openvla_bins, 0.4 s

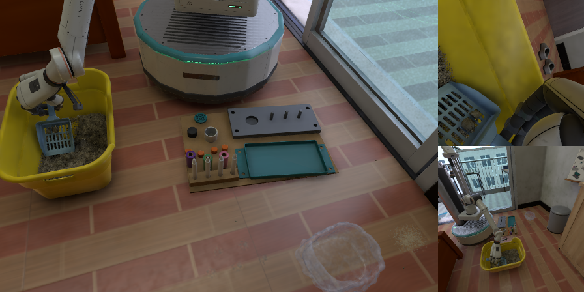R -591 -131 1040, -21 16 96, -93 29 -25, 16, tips 22 45 177, 31 83 180, 6 81 178, -15 60 157, -31 63 143. Base. Camera 895, 4 -62 -78

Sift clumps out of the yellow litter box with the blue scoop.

129 153 143 113 133 125 3 128 128 128 128 128 128 128 128 128 128 127 128 128 128 128 128 128 128
